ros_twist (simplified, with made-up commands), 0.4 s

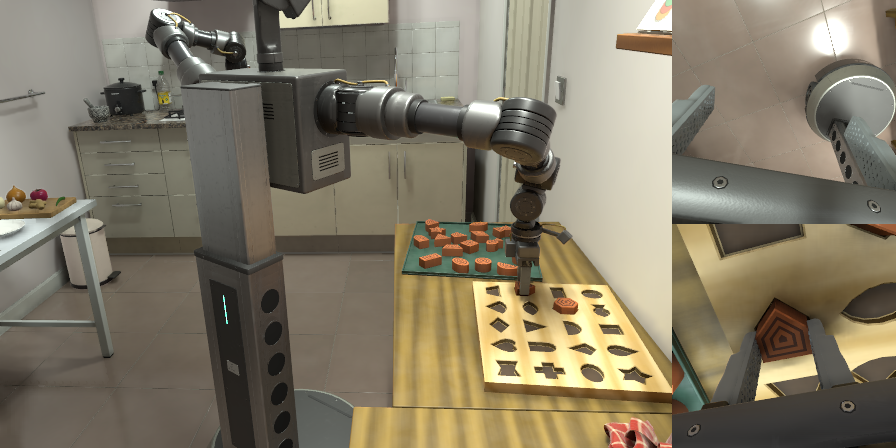R 266 -584 820, 0 0 -100, -86 -51 0, 39. L 371 517 1097, 0 0 -100, 0 -100 0, 110. Base. Camera -939 -1059 1433, 71 62 -34, 65 -76 -5

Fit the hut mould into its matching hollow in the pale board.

right_twist: {linear: {x: 0.001, y: 0.000, z: -0.002}, angular: {x: 0.00, y: 0.00, z: 0.00}}
right_gripper: {position: 0.050}
left_twist: {linear: {x: 0.000, y: 0.000, z: 0.000}, angular: {x: 0.00, y: 0.00, z: 0.00}}
left_gripper: {position: 0.110}
cmd_vel: {linear: {x: 0.000, y: 0.000}, angular: {z: 0.000}}
